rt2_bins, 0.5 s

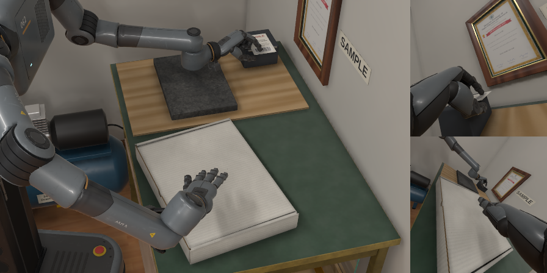R 552 -260 943, 7 24 -97, 19 95 25, 27, tips 59 103 74, 33 140 101, 6 153 102, -22 144 97. L 668 458 930, 76 27 -59, -39 -53 -75, 10, tips 17 -26 124, 25 -60 125, 6 -44 75, -13 -40 67. Camera 650 -1255 2077, -6 74 -67, 100 9 0

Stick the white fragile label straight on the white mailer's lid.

0 128 128 128 128 128 128 185 128 128 128 128 128 128 128 128 128 128 128 128 128 128 128 128 128 128 255 128 122 128 128 133 128 128 128 128 128 128 128
